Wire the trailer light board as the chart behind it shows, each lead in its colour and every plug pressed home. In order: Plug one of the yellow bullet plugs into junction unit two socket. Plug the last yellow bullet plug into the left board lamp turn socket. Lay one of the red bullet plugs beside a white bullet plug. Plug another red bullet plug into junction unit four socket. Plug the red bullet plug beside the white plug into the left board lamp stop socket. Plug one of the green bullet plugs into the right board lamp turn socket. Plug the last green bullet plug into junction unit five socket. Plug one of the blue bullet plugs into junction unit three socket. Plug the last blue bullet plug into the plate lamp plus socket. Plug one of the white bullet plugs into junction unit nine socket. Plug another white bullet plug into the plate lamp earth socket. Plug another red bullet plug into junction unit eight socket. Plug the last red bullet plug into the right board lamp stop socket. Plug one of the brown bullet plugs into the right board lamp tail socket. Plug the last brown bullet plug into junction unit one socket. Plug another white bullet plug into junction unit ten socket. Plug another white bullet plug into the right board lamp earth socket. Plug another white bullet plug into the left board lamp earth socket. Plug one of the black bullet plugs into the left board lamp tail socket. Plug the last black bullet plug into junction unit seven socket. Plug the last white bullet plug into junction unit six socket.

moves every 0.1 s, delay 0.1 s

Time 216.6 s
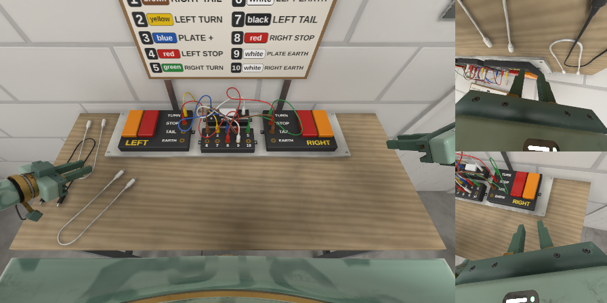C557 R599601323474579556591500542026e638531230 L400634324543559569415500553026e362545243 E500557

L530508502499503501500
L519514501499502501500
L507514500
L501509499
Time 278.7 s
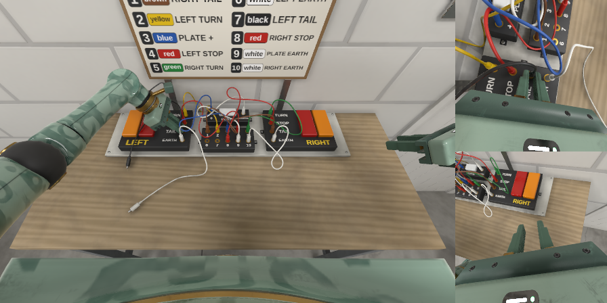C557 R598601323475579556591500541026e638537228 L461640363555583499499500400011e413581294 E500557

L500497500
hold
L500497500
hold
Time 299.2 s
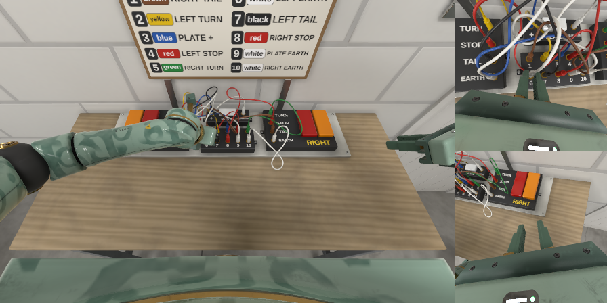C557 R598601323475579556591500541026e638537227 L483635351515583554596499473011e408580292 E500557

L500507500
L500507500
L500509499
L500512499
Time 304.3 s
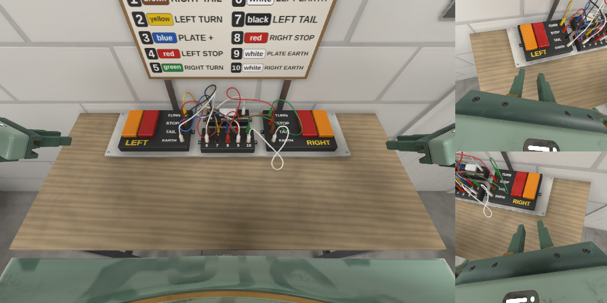C557 R598601323475579556591500541026e638537228 L402601324527579556590500457026e361531231 E500557

L500500499
hold
hold
hold
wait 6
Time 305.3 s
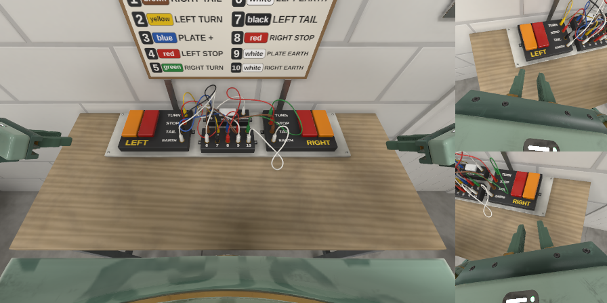C557 R598601323475579556591500541026e638537227 L402601324527579556590500457026e361531231 E500557

hold
hold
hold
hold
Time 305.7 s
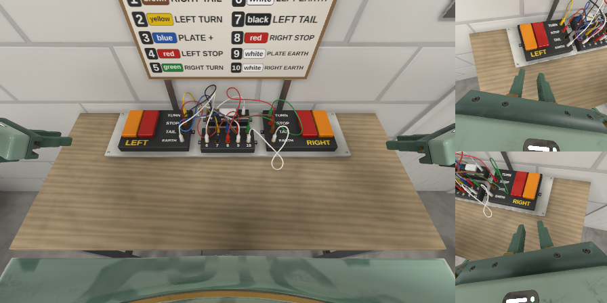C557 R598601323475579556591500541026e638537227 L402601324527579556590500457026e361531231 E500557

hold
hold
hold
hold
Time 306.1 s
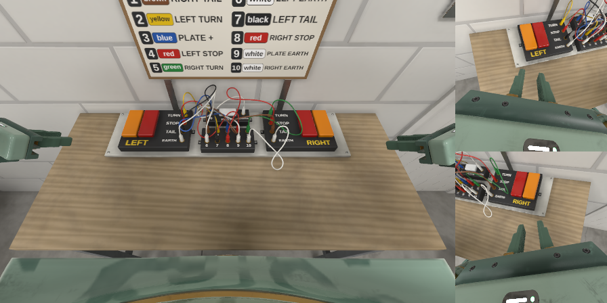C557 R598601323475579556591500541026e638537227 L402601324527579556590500457026e361531231 E500557

done
